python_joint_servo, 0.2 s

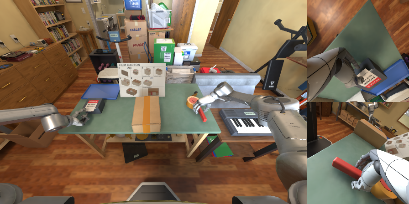R joints 60 52 -92 38 -33 74 67, 648 -373 828, -9 0 -100, -5 100 0, 45, tips 14 20 134, 25 81 136, 6 81 136, -11 82 131. L joints 49 87 -85 98 -141 14 59, 604 495 877, 98 -13 -17, 17 -3 98, 16, tips 15 -28 134, 16 -73 136, 7 -47 80, -11 -44 71. Torso joints 768. Base. Head 0 46. Camera 137 1 1468, 70 0 -72, 0 -100 0
right.servo_j([1.039, 0.904, -1.606, 0.669, -0.575, 1.297, 1.167])
right.gripper.move(0.045)
right.move_thumb(0.014, 0.020, 0.134)
right.move_index(0.025, 0.081, 0.136)
right.move_middle(0.006, 0.081, 0.136)
right.move_ring(-0.011, 0.082, 0.131)
left.servo_j([0.861, 1.514, -1.486, 1.704, -2.456, 0.238, 1.023])
left.gripper.move(0.016)
left.move_thumb(0.015, -0.028, 0.134)
left.move_index(0.016, -0.073, 0.136)
left.move_middle(0.007, -0.047, 0.080)
left.move_ring(-0.011, -0.044, 0.071)
torso.move(0.768)
base.move(0.000, 0.000, 0.000)
head.move(-0.001, 0.798)

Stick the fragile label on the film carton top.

right.servo_j([1.039, 0.905, -1.605, 0.670, -0.575, 1.297, 1.168])
right.gripper.move(0.044)
right.move_thumb(0.013, 0.021, 0.134)
right.move_index(0.025, 0.080, 0.135)
right.move_middle(0.006, 0.081, 0.135)
left.servo_j([0.888, 1.502, -1.510, 1.686, -2.428, 0.233, 1.004])
left.move_index(0.017, -0.073, 0.135)
left.move_ring(-0.011, -0.043, 0.071)
